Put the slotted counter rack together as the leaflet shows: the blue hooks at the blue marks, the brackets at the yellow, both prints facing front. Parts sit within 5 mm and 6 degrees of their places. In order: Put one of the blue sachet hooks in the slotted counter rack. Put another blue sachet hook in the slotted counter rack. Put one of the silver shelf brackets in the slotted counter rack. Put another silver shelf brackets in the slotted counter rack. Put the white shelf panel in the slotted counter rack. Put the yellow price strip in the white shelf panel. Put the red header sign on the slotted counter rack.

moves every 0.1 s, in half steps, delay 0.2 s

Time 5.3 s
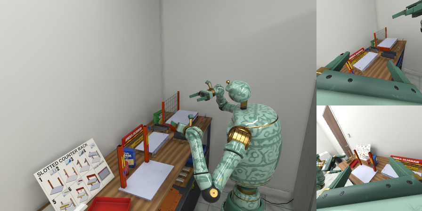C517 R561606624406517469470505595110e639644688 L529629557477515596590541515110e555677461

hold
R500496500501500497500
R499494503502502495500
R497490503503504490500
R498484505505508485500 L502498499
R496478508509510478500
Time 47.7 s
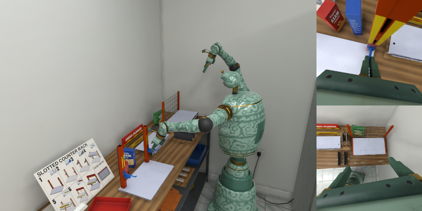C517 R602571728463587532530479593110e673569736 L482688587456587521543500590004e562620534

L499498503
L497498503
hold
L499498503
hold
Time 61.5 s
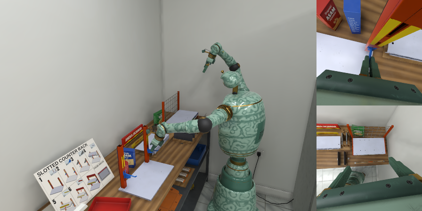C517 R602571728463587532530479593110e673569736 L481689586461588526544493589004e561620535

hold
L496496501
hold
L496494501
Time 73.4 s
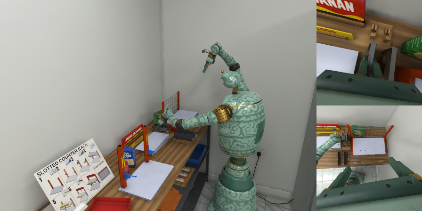C517 R602571728463587532530479593110e673569736 L490704711453585524544498590011e539661629

L509446484
L518454466500502500500
L530456447500506500500
L542454432500510500500
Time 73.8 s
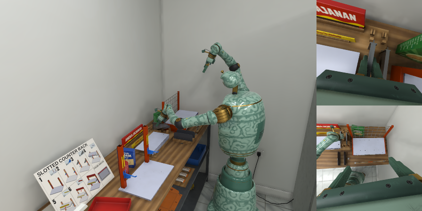C517 R602571728463587532530479593110e673569736 L491694710453585525544498590011e537657628

L547452424499512498500
L552456420499514498500
L553458417499516498500
L553460415497518499500
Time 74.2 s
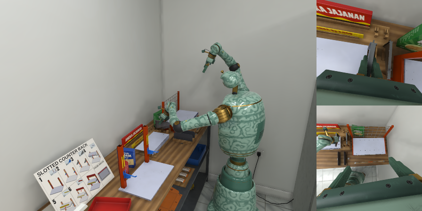C517 R602571728463587532530479593110e673569736 L499684696454584528550498587011e532657612

L550460414497520499500
L544462414499522498500
L531468419499524498500
L517474428499524498500
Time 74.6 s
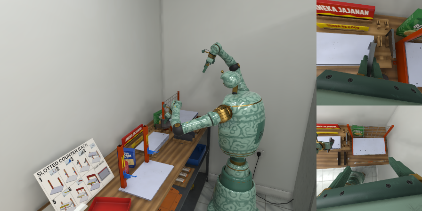C517 R602571728463587532530479593110e673569736 L511675678458584534561499579011e530653592

L502482451499520498500
L494488470499514498500
L493494487
L499496496
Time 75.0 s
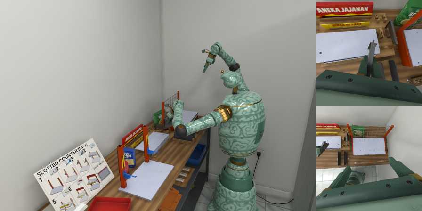C517 R602571728463587532530479593110e673569736 L515670663464584540574499568011e533648574

hold
hold
hold
B500505506
B500513515
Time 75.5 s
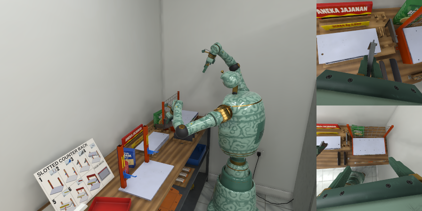C517 R602571728463587532530479593110e673569736 L514669662466584541575499566011e534647571

B499521526
L495500493 B499529536
B499537544
B498543551
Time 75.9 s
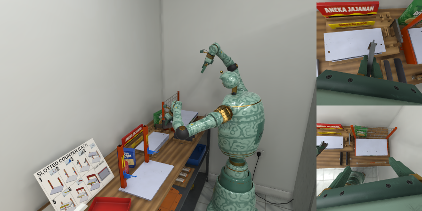C517 R595571722461587530526479594110e665569732 L510669652464585539572499569011e533647562

B497548557
B497551561
B497552563
B497551562
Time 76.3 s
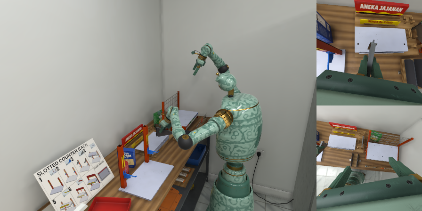C517 R571571697458587524512479597110e639569718 L498669615458585533561499579011e534647529

B497549559
B498545554
B498540548
B499534540
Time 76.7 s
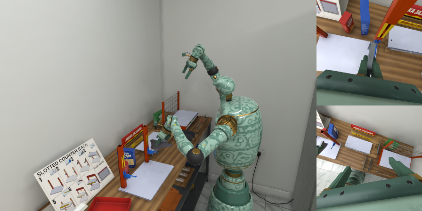C517 R548571661454587516493479597110e611569695 L491669567453584525545498589011e543647490

L503496503498500501500 B499526531
B499517521
B500508510
hold
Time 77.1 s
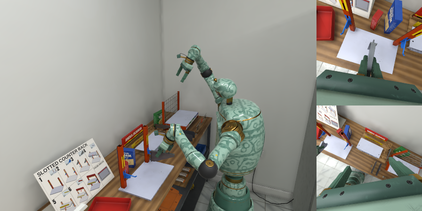C517 R536571635452587510481479596110e594569677 L491669534450584519534499594011e552647465

hold
hold
hold
hold
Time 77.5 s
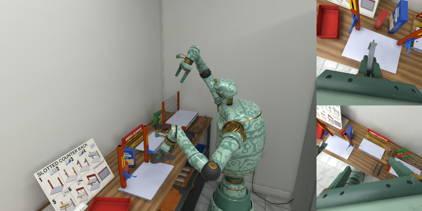C517 R535571632452587509480479596110e592569674 L492669531450585518532499595011e554647462

hold
L492496494
L478494486500502500500
L459492474500506500500
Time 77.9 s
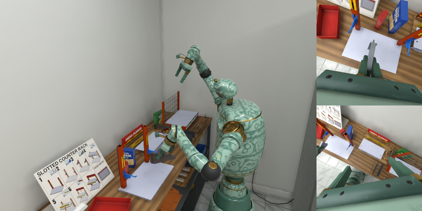C517 R535571632452587509480479596110e592569674 L492669530450585518532499595011e554647462

L440490462500508500500
L423488455500510500500
L411488453501510502500
L409488458501510502500
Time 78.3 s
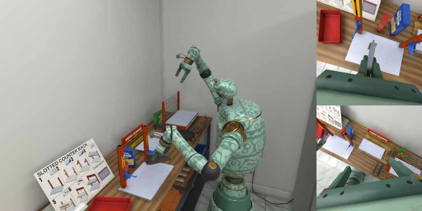C517 R535571632452587509480479596110e592569674 L483668525451585520536499593011e553647463

L414492467501508502500
L431496484499506503500
L448498497
L468498505
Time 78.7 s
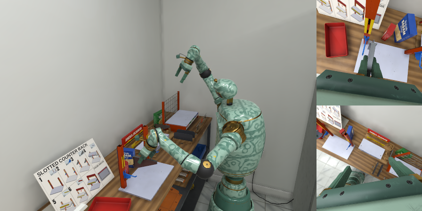C517 R535571632452587509480479596110e592569674 L464666516453585524543498590011e547648469

L484498508
L491498505
L495498504500500500500
hold
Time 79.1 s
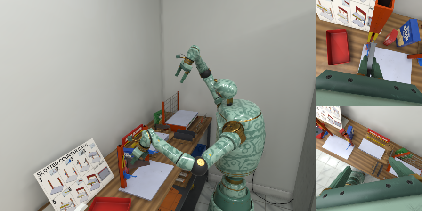C517 R535571632452587509480479596110e592569674 L455666516452584524544500590011e542649475

hold
L502498499
hold
hold
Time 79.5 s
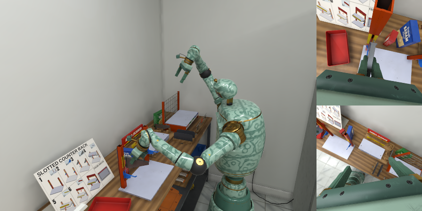C517 R535571632452587509480479596110e592569674 L454666516452584524544500590011e541648476

hold
hold
hold
L502496499
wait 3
L500498500
L496498501
L492498501
L492500501
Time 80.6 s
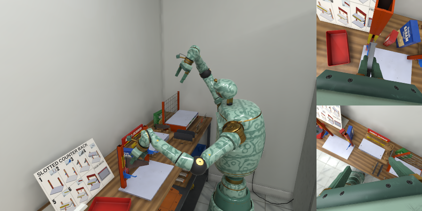C517 R535571632452587509480479596110e592569674 L454666516452584524544500590011e541648476

L492498503
L491498503
L491498505
L493498505
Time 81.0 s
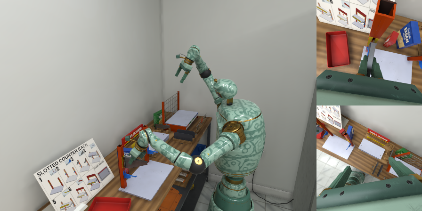C517 R535571632452587509480479596110e592569674 L452666517452584524544499590011e540648478

L495500504
L495502504
L497504503
L500506500
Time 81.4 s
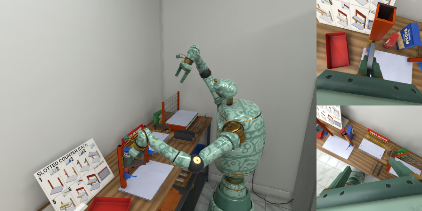C517 R535571632452587509480479596110e592569674 L450666518452584524544500590011e538648480

L502510499
L502510499
L502506499
hold
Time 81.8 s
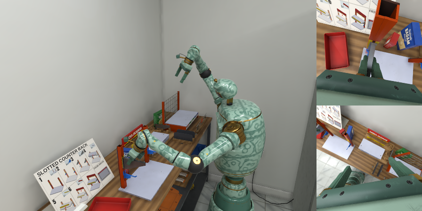C517 R535571632452587509480479596110e592569674 L450668518452584524544500590011e538649480

hold
L502498499502500499524
hold
hold
hold
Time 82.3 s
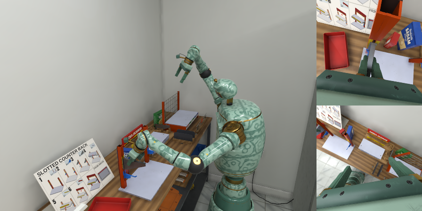C517 R535571632452587509480479596110e592569674 L450669518452584525544499590011e538650480

L503498501
L504490499
L509478495
L514460493
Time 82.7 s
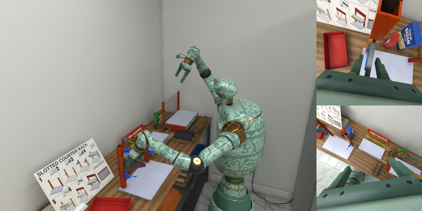C517 R535571632452587509480479596110e592569674 L450669518452584525544499590035e539650480

L518448491
L523444486500496500500
L523448481500492500500
L518464479499488498500
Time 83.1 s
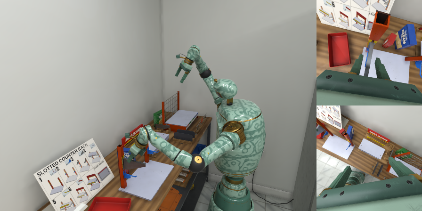C517 R535571632452587509480479596110e592569674 L453660516452584525544499590035e539646478

L513482483499488498500
L507494491
hold
hold
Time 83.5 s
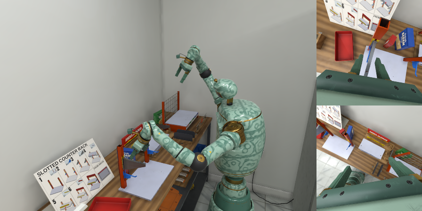C517 R535571632452587509480479596110e592569674 L457654512451584521536499593035e541642474

hold
B500499498
B501493490
B502485479
B502478467
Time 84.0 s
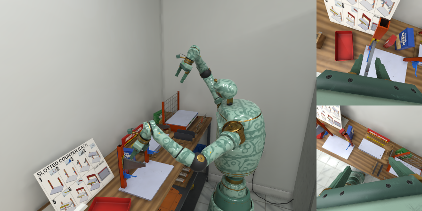C517 R535571633452587510480479596110e592569674 L456654513451585521537499593035e541642475

B502471456
B503464447
B503458440
B503453433
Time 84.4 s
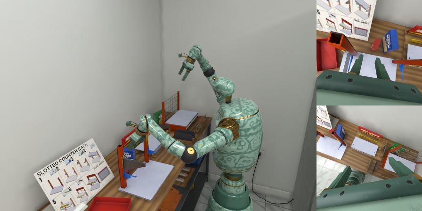C517 R543571654454587515491479597110e603569687 L452654544454585526547498588035e532642493

B503450427
B503448424
B503447422
B503447422
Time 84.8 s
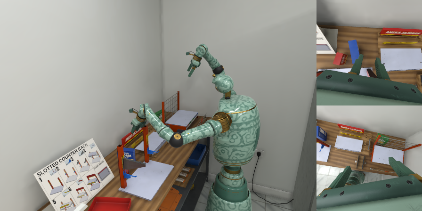C517 R565571691458587524511479597110e629569710 L452654603460585535565499576035e521642534

B503448424
B503450428
B503454434
B503459440
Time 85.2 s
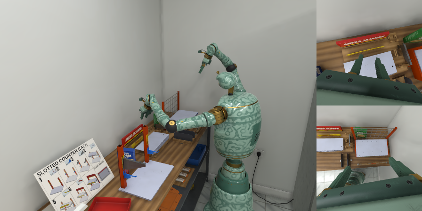C517 R597571726464587533534479592110e664569729 L467654666469585543580499559035e518642583

B503465449
B502471458
B502478468
B502486480
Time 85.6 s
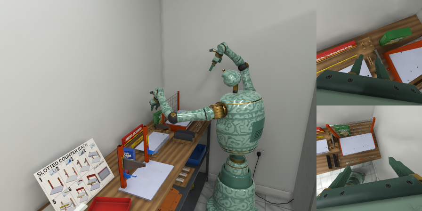C517 R626571747470587539549479585110e694569738 L488654710477585548589499545035e524642622

B501494491
hold
hold
hold
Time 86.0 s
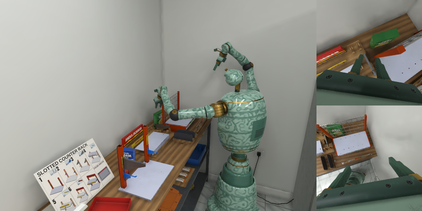C517 R636571752472587540553479582110e705569740 L495654722479585549592499540035e528642635

L503498501
hold
hold
L503510497500494500500
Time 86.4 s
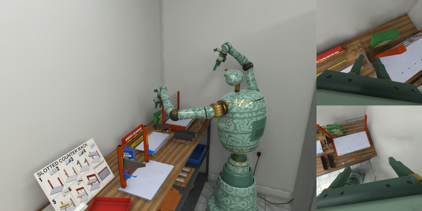C517 R635571751472587540553479582110e705569740 L495654722480585549592499540035e528642635

L508524497500486500500
L512546498500474500500
L514566497500462500500
L513582495500452500500
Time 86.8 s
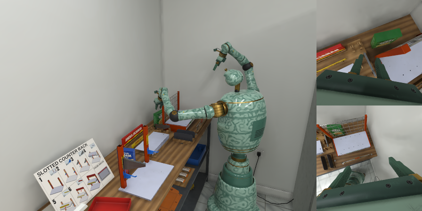C517 R635571751472587540553479582110e705569740 L496658721476585548588499547035e528644634

L514588497497446499500
L513586500497446499500
L509578501500450500500
L505562502500462500500
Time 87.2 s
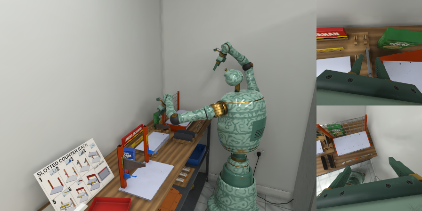C517 R635571751472587540553479582110e705569740 L499676721462586535565498576035e529650633

L501546504500474500500
L499530503500486500500
L498518501
L498510501
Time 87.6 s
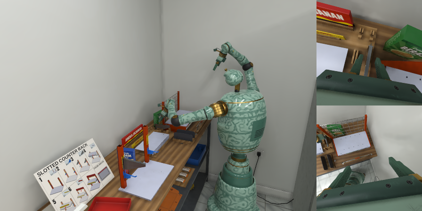C517 R635571751472587540553479582110e705569740 L499689722455586524544498590035e531655638

L500506500
hold
hold
hold
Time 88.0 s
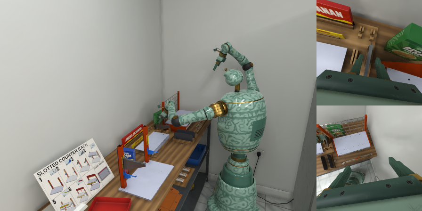C517 R635571751472587540553479582110e705569740 L499691722455586524543498590035e531656638

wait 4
L503500501
hold
hold
hold
L498512501
L496528501
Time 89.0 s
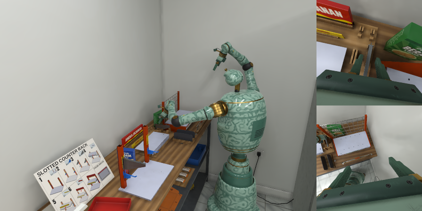C517 R635571751472587540553479582110e705569740 L499691722455586524543498590035e531657638

L495542504
L495550504
L495546504
L494532502502500499500
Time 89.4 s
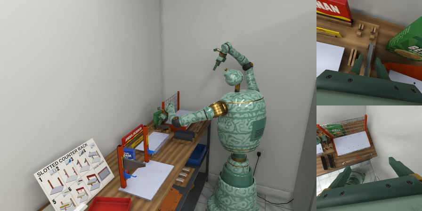C517 R635571751472587540553479582110e705569740 L498698723455586524543498590035e532659639

L496518501
L500504500500500500500
hold
hold
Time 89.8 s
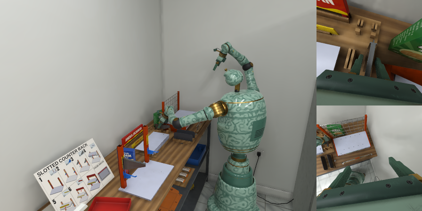C517 R635571751472587540553479582110e705569740 L497705723455586524543497590035e534662639

L500498500500500500465
hold
hold
hold
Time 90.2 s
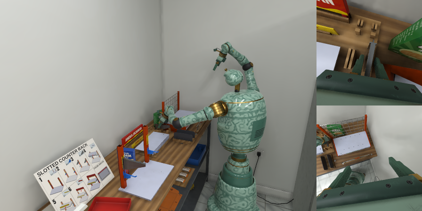C517 R635571751472587540553479582110e705569740 L497704724455586524543498590015e534661639

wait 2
L502488499
L502476499
L500456500
L501442497500502500500
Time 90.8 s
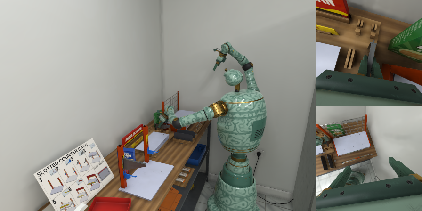C517 R635571751473587540553479582110e705569740 L497703724455586524543498590011e533661639

L511436490500514500500
L520440480500528500500
L527438469500540500500
L532436463500548500500
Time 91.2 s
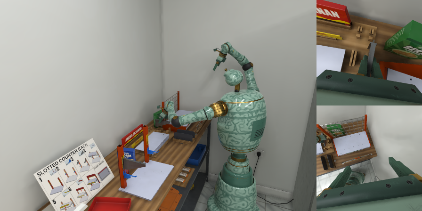C517 R635571751472587540553479582110e705569740 L499691722457586527550498587011e532657638

L527436463500552500500
L521440465500552500500
L511448471500548500500
L503456478500540500500
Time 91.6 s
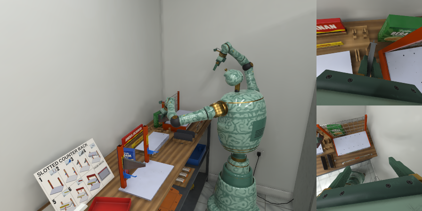C517 R635571751472587540553479582110e705569740 L504678715468585541577499564011e529651625

L497466486500528500500
L495478493500516500500
L497488497500508500500
hold
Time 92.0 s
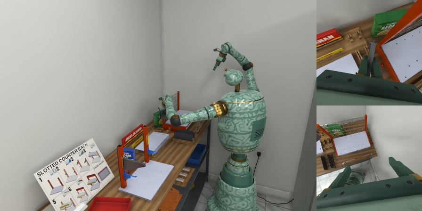C517 R635571751472587540553479582110e705569740 L505669710479585548591499542011e528646617

hold
hold
B500500502
B501500510
B503500521
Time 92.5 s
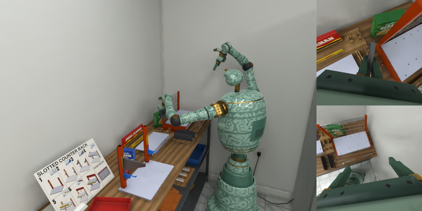C517 R635571751472587540553479582110e705569740 L505669710480585548592499540011e528646617

B504501532
B505502543
B506502552
B507501560
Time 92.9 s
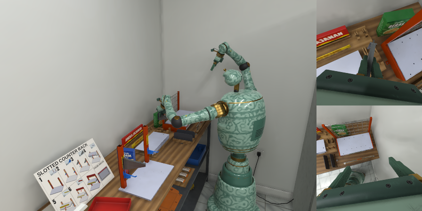C517 R626571750469587538547479586110e699569743 L499669699476585547588499547011e529646610

B507502566
B508503572
B509503576
B509502578
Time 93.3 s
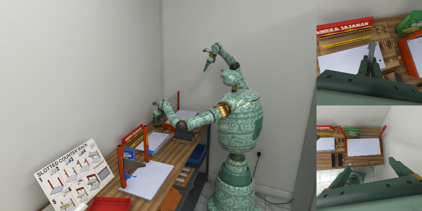C517 R605571743463587532530479593110e678569750 L490669669468585541578499562011e535646588

B508502578
B508503576
B508503573
B508502569
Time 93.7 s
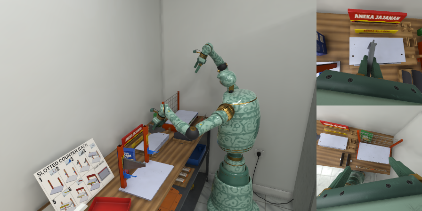C517 R580571728457587522507479597110e651569753 L486669630459585533561499579011e549646562

B507502562
B506502554
B505501545
B504501535
